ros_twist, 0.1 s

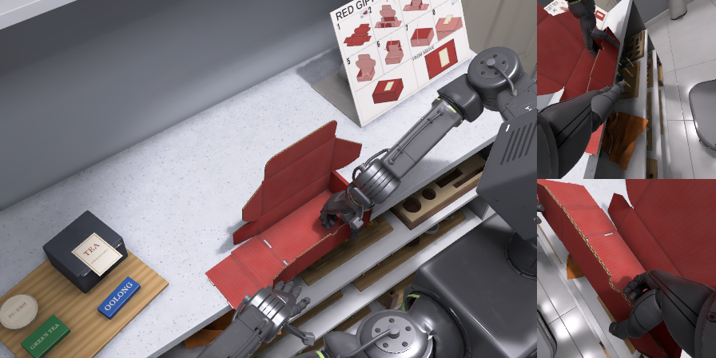R 420 -41 872, -24 -7 -97, 92 31 -25, 49, tips 13 9 104, 19 72 105, 3 69 106, -11 70 102, -23 72 92. L 315 198 872, -8 10 -99, -60 79 13, 25, tips 46 -87 62, 23 -121 81, 3 -129 85, -15 -122 82, -33 -101 75. Base. Camera -92 536 2021, 49 -36 -79, -59 -81 1

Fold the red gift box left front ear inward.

right_twist: {linear: {x: 0.000, y: 0.000, z: 0.000}, angular: {x: 0.00, y: 0.00, z: 0.00}}
right_gripper: {position: 0.057}
right_thumb: {thumb_x: 0.000, thumb_y: 0.000, thumb_z: 0.000}
right_index: {index_x: -0.009, index_y: 0.003, index_z: 0.010}
right_middle: {middle_x: 0.000, middle_y: 0.000, middle_z: 0.000}
right_ring: {ring_x: 0.000, ring_y: 0.000, ring_z: 0.000}
right_little: {little_x: 0.000, little_y: 0.000, little_z: 0.000}
left_twist: {linear: {x: 0.112, y: 0.040, z: -0.019}, angular: {x: -0.09, y: -0.06, z: -0.64}}
left_gripper: {position: 0.025}
left_thumb: {thumb_x: 0.000, thumb_y: 0.000, thumb_z: 0.000}
left_index: {index_x: 0.000, index_y: 0.000, index_z: 0.000}
left_middle: {middle_x: 0.000, middle_y: 0.000, middle_z: 0.000}
left_ring: {ring_x: 0.000, ring_y: 0.000, ring_z: 0.000}
left_little: {little_x: 0.000, little_y: 0.000, little_z: 0.000}
cmd_vel: {linear: {x: 0.000, y: 0.000}, angular: {z: 0.00}}
